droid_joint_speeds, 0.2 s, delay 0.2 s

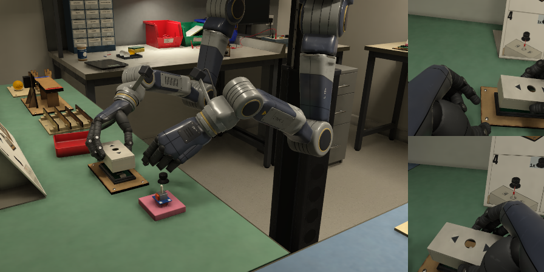R joints -15 28 -7 80 20 -52 30, 590 71 60, 9 64 -76, 99 0 12, 48, tips 17 16 125, 21 80 125, 4 78 125, -13 77 122, -27 77 109. L joints 32 14 -22 103 33 -69 25, 537 177 70, 21 -64 -74, -95 -31 0, 17, tips 15 -25 124, 16 -69 125, 7 -44 74, -10 -40 66, -22 -40 59. Torso joints 598. Base. Camera 884 921 435, -50 -79 -36, -84 54 1

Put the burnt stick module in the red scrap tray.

[0.21, -0.21, 0.06, 0.55, 0.13, -0.39, -0.14, 0.66, -0.003, -0.011, 0.005, 0.000, 0.005, 0.000, 0.000, 0.000, 0.000, 0.000, 0.000, 0.000, 0.000, 0.000, 0.000, -0.06, 0.38, -0.01, -0.37, 0.31, -0.12, -0.26, 0.83, 0.000, 0.000, 0.000, 0.000, 0.000, 0.000, 0.000, 0.000, 0.000, 0.000, 0.000, 0.000, 0.000, 0.000, 0.000, 0.000, 0.000, 0.000, 0.00]
